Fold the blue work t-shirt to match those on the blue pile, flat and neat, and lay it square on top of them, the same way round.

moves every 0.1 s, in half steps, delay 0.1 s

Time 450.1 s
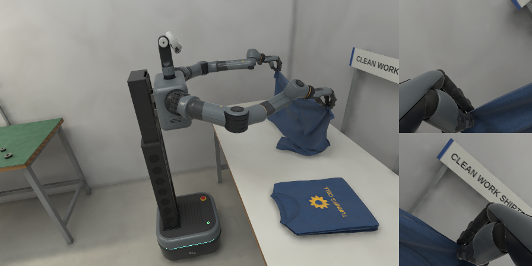C530 R648633520549587507586451512001t516535625i524552625m506553626r487548622e528611462 L629629667548587506413549489000t516465624i524450625m506448625r487452621e495615675

R528524502 L528524504500498500500
R526522504 L526524504500498502500
R526522504500500500500 L526522504
R524520503500500502500 L524518503
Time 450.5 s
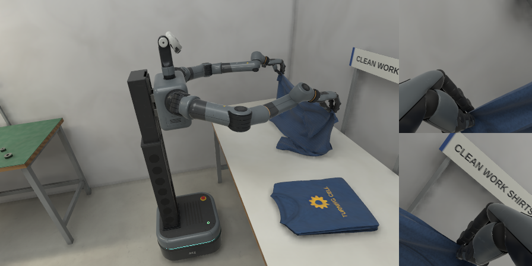C530 R654639521547588507587452512001t516535625i524552625m506553626r487548622e532614468 L635635668546588506412547488000t516465624i524450625m506448625r487452621e502617670

R520518503 L520520503500500502500
R518516503 L518518503
R516516502500500502500 L516514502
R514514500 L514514502500500500500
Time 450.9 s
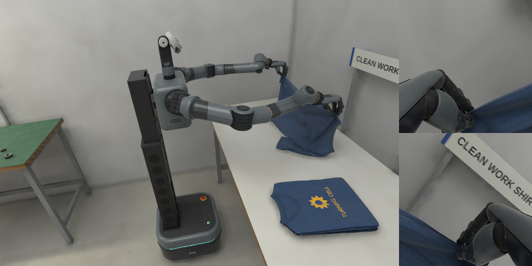C530 R659643522546589507588454512001t516535625i524552625m506553626r487548622e535615473 L640639668546589506412546488000t516465624i524450625m506448625r487452621e506618666

R512512500 L512512502
R508506501 L508506501
hold
hold
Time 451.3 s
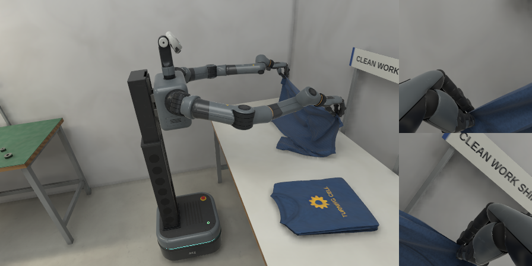C530 R661645522545589507588454512001t516535625i524552625m506553626r487548622e536616477 L642642669545589506412546488000t516465624i524450625m506448625r487452621e509619663

hold
hold
hold
hold
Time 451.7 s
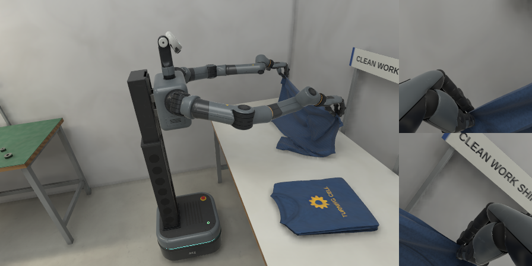C530 R661645522545589507588454512001t516535625i524552625m506553626r487548622e536616477 L642641669546589506412546488000t516465624i524450625m506448625r487452621e509619663

hold
hold
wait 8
L498500500500500502500
hold
